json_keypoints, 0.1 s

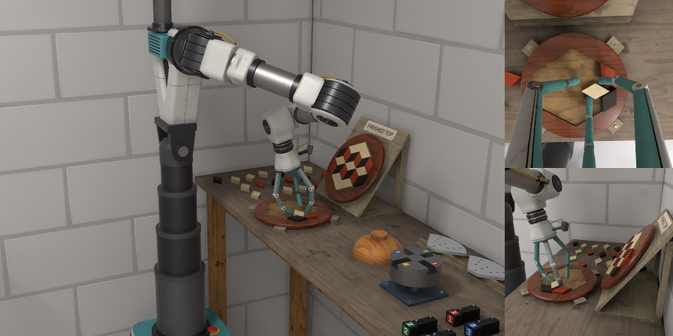R 339 -172 836, 28 0 -96, -50 -85 -15, 43, tips 0 -28 200, 24 14 199, -24 14 200. Base. Camera -618 -1912 1596, 40 87 -30, 91 -42 0
{"arm": {"points": [306.1, -172.7, 951.8, 355.3, -145.5, 841.1, 323.5, -199.4, 831.8], "thumb": [0.0, -28.2, 199.8], "index": [24.3, 14.3, 199.3], "middle": [-23.8, 14.4, 199.7]}, "base": [0.0, 0.0, 0.000]}

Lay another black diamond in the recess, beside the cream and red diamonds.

{"arm": {"points": [313.2, -181.3, 951.7, 362.5, -154.5, 841.1, 330.9, -208.1, 831.9], "thumb": [0.0, -28.3, 199.8], "index": [24.1, 14.3, 199.3], "middle": [-23.5, 14.4, 199.6]}, "base": [-0.2, 0.0, 0.000]}
